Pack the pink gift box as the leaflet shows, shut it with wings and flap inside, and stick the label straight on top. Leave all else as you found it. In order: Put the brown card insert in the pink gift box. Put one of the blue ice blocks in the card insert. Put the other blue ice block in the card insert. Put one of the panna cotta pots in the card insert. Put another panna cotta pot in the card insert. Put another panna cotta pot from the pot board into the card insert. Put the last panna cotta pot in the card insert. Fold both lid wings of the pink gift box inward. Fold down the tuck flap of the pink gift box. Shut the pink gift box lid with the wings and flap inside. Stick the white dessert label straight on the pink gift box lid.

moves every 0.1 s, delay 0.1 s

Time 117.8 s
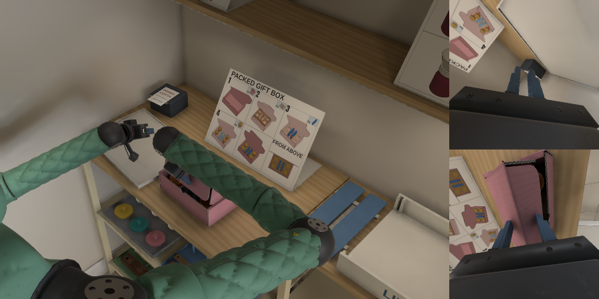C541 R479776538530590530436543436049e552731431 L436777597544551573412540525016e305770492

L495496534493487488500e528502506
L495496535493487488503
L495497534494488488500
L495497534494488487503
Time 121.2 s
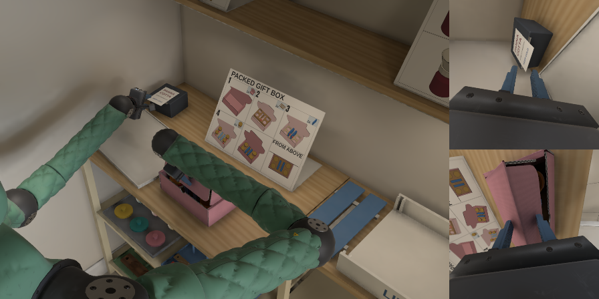C541 R479777538533589532437546437049e551731432 L428782654531543585473589464029e348771497

R499507501505500495500 L503507505509500493500
R498506499504500496506 L502507505509500493497
R497505497500500500500 L503507504510500493500
R496504497496499504512 L503506505510500493497
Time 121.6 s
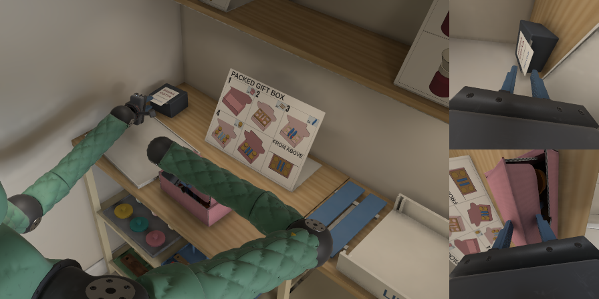C541 R479779538538585537440553441049e551732432 L429785656534531589481595475029e352774494

R496503496495499506500 L506505508508500494500
R496501496494500507500 L508503512507500495497
R497501496493500507497 L510500513506500496500
R497501496493500507500 L510500510504499497500
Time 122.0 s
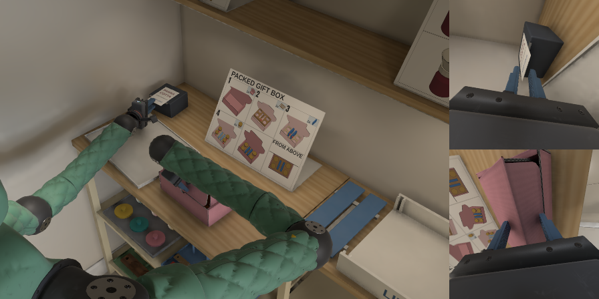C541 R478781537532589532437545437062e550733431 L432789661537514592491599488020e360773493

R497502496494500506500 L505498506
R497501497494500507500 L501498500500500500500
R497501497493500507500 L497496499
R497501497493500506500
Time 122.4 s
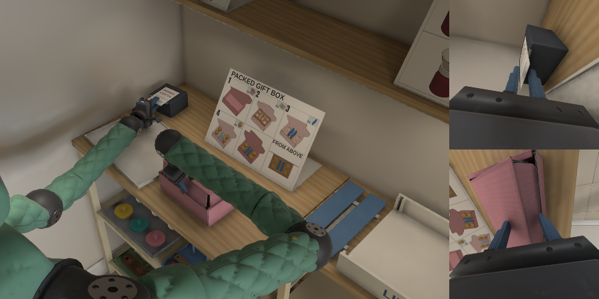C541 R477782536523594524433533434059e550734431 L435790664537510592494599492020e366770495

R497504497494500505500
R497505497496500504500e495502504 L499498499
R498506498496500504500
R498507497496500504500
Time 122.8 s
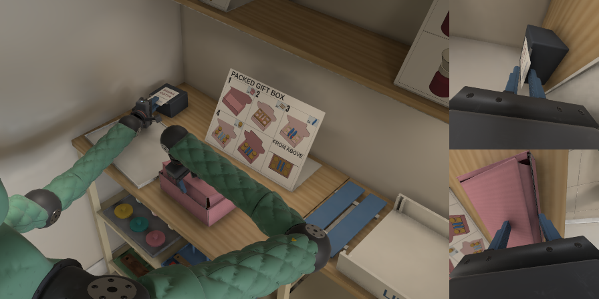C541 R476783536516597516431523432060e550735431 L435789664537510592493599492020e366769495

R498508497
R498508498
hold
hold
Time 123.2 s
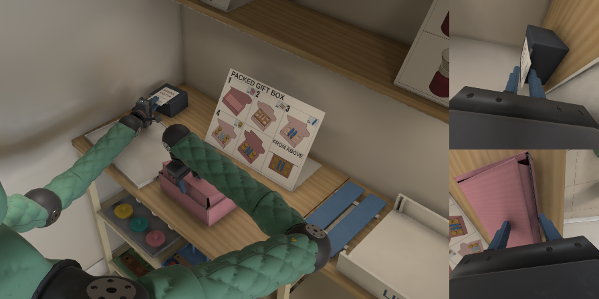C541 R476783535514598515430520431060e550735431 L435789664537510592493599492020e366769496

hold
hold
L498498499
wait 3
R497511497
R497514497
hold
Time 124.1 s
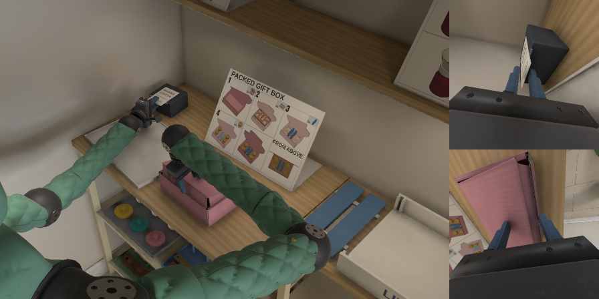C541 R476783535515598515430521432061e550735431 L435789664537510592493599492020e366769496

hold
hold
R498509498499499500500
R499504499501499498500
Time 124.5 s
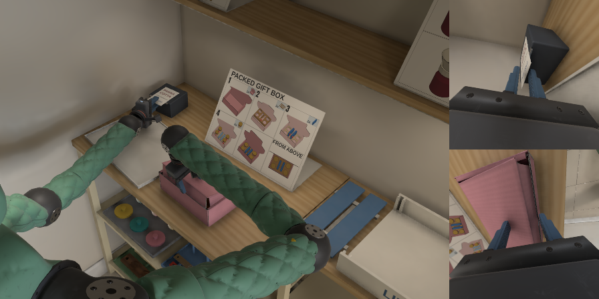C541 R476783535516597516430523432061e550735431 L435789664537510592493599492020e366768496

R500498500
R500493500499500501500
R500493500
hold
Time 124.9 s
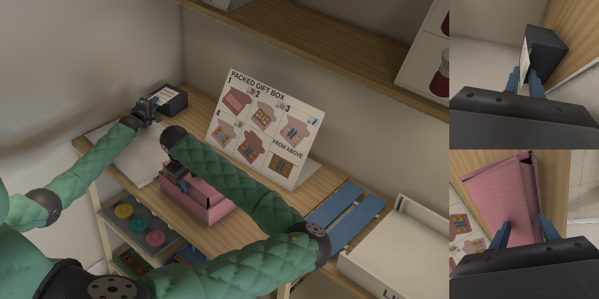C541 R477782536518597518431525432059e550734431 L435790664537510592493599492020e366769496

hold
hold
R499498499 L493498493499500501500
L488497486497500502500
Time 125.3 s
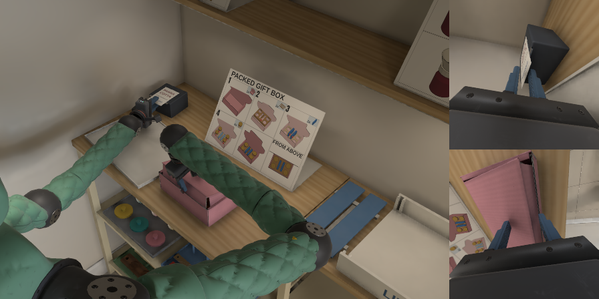C541 R477781536518597517431525432059e550734431 L435789664537510592493599492020e366770495

L486495484495499504500e480506500
L490491485492500506500e478499506
L491489489489500508500e478489513
L494487491487500509500
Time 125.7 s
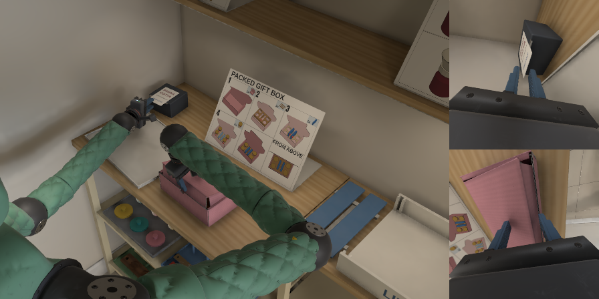C541 R477781536518597517431525432059e550734431 L429787658535522591486597482020e355775493

L495486492487500510500
L495487491487501509500
L496490493490501507500
L498491495493500505500
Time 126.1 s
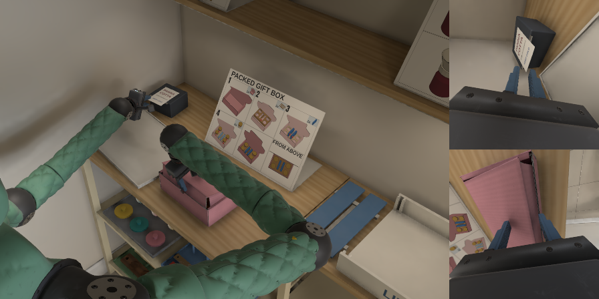C541 R477781536518597517431525432059e550734431 L427782654531543585473590464020e346771497

L499495496496500503500
hold
hold
L500498499
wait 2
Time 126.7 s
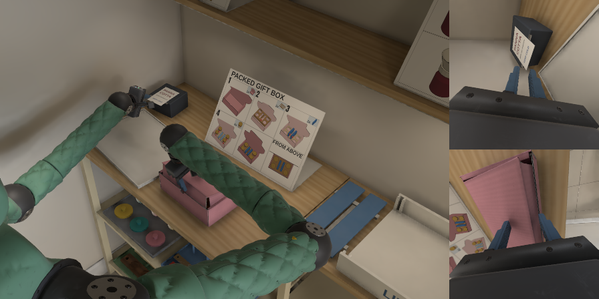C541 R477781536518597517431525432059e550734431 L427781654529548583470587460020e345768499

hold
L501498498
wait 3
R500499499502500498500
R500499499503500497500
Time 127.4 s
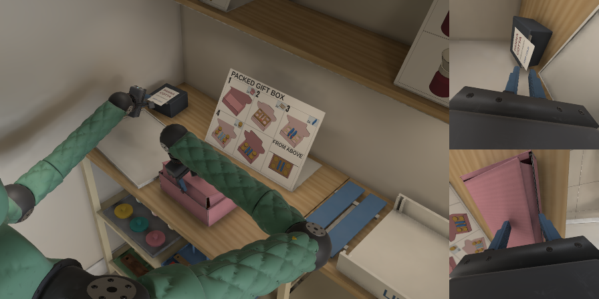C541 R477781536518597517431525432059e550734431 L427781654529548583470587460020e345768499

R499499499504500496500
R499499499504500496500
R499499499504500496500
R500499500505500496500
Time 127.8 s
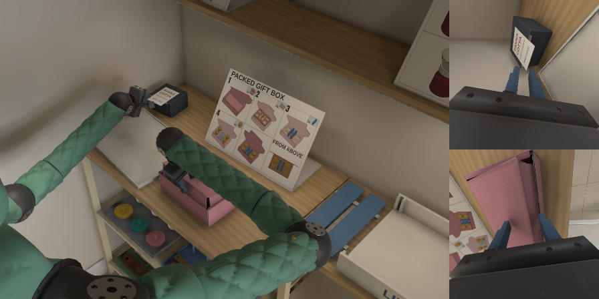C541 R476782536523595522433532433059e550734431 L427781654529548583470587460020e345768499

R500499500505500496500
R500498499504500496500
R501498499504500495500
R501498500504500495500
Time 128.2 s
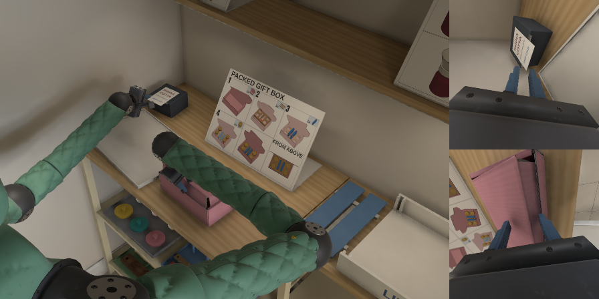C541 R477782536528592528435540436059e550734431 L427781654529548583470587460020e345768499

R500497500504500496500
R500497500504500496500
R501498500504500496500
R501498500504500496495
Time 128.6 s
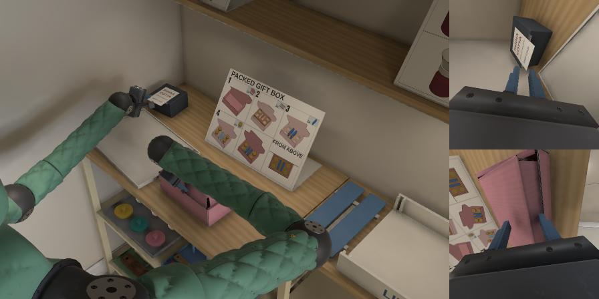C541 R477781537534588534438548438059e550733432 L427781654529548583470587460020e345768499

R502499500504500496500
R503500501504500496485
R503502502504500496500e497499504
R503502502503500497500 L500498499
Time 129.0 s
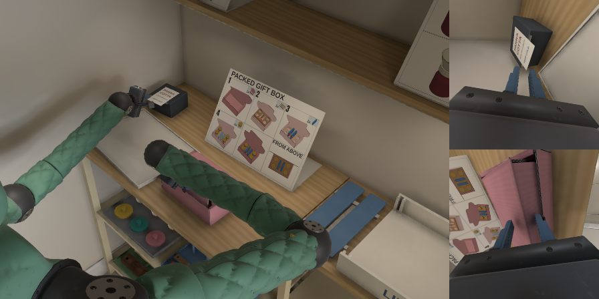C541 R477781537539583539441555441045e550733432 L427781654529548583470587460020e345768499

R503500502502500498500
hold
R501496500498500502500
R501493500496500505500
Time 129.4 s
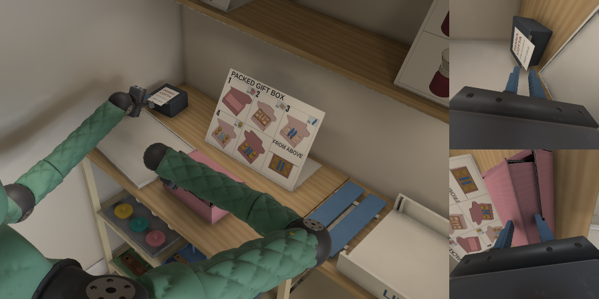C541 R478782538542581541442558443045e550732432 L427781654529548583470587460020e345768499

R502491501496500505500
R502490501495500505500
R502490501495500505500
R502490502495500506500
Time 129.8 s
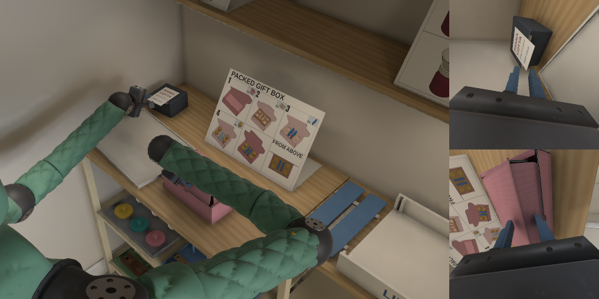C541 R479779539537586536439551440045e551731432 L427781654529548583470587460020e345768499

R502491502495500506500
R503491502495500505500
R503491502495500505500
R503492502495500505500
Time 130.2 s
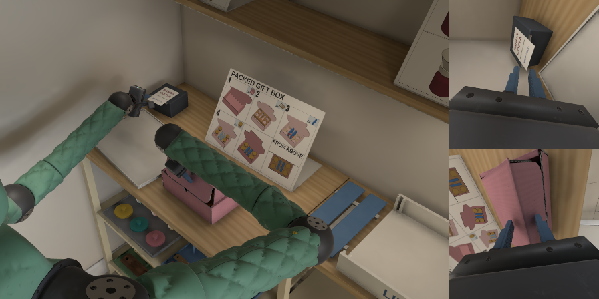C541 R480775540528592528435540436045e551730433 L427781654529548583470587460020e345768499

R503492502495500505500
R503493502495500505500
R504492502496500505500
R504492503496500505500
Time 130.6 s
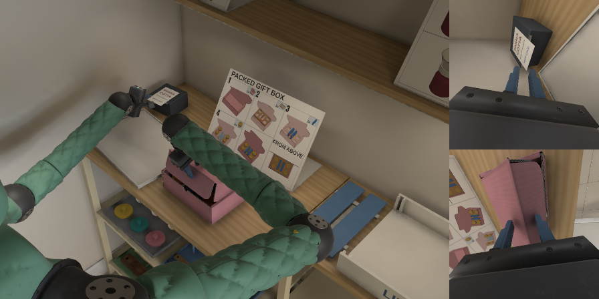C541 R481773541522595521432530433045e551729433 L427781654529548583470587460020e345768499

R504493503495500505500
R504493503495500505500
R504493503495500505500
R504493503495500505500
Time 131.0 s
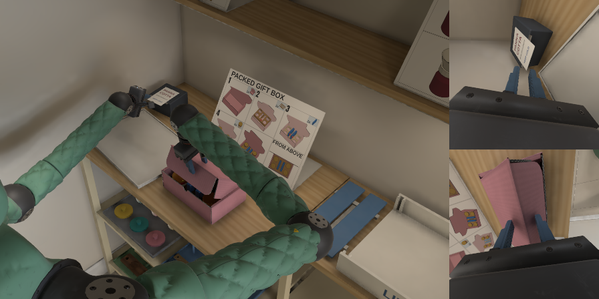C541 R482769542513598513430518431045e551728434 L427781654529548583470587460020e345768499

R504494503495500505500
R505494503495501505500
R505494503496501505500
R504494503497500504500e495497507
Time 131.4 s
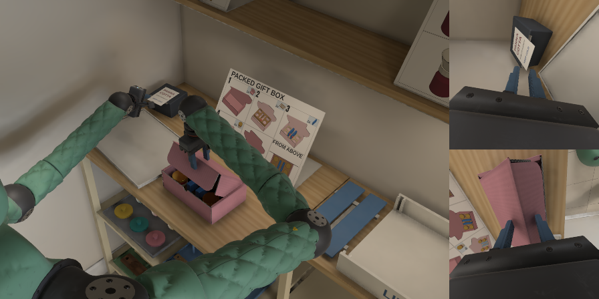C541 R484767544505600504429507430045e550727436 L427781654529548583470587460020e345768499

R503497501498500502500
hold
hold
L501497484499504502500e494498502
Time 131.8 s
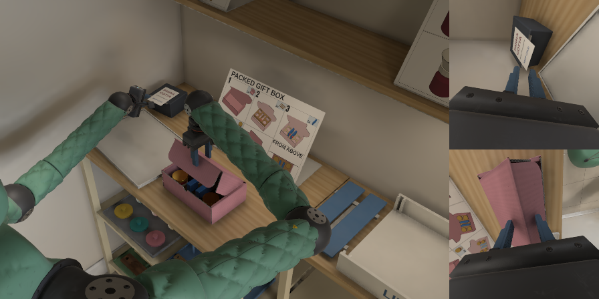C541 R485766545501600501429501430045e550726436 L427781654529548583470587460020e345768499

L502496469497509505500e481502499
R500499499 L501496457496512507500e473505496
L503495450496515509500e470504495
L503496448497516510500e469502495
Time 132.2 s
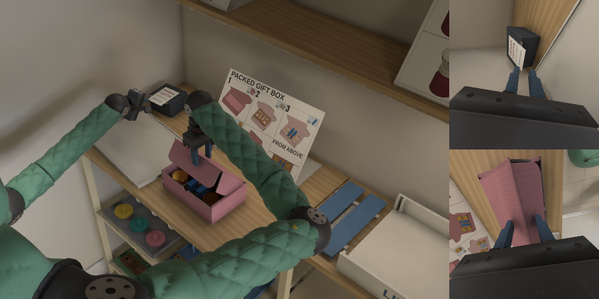C541 R485766545501600501429501430045e550726436 L428780642535553577460583461020e335771497

L504496448498516511503e471499496
L504498448499516511500e474498497
L504497448499516512506e475496498
L504498449499516512500e478495500
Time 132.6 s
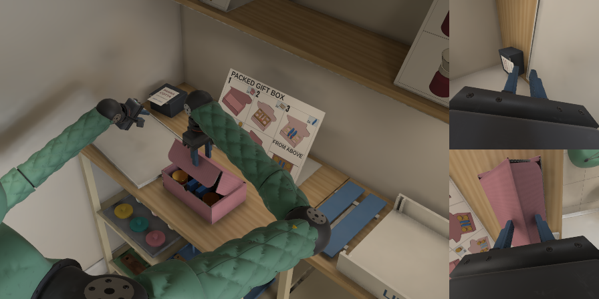C541 R485765545501600501429501430045e550726436 L429779623542560568442575469023e320773494

L505498449499516512504e481494501
L506498450500516511500e483493501
L506497452500516511504
L507498451500516512500
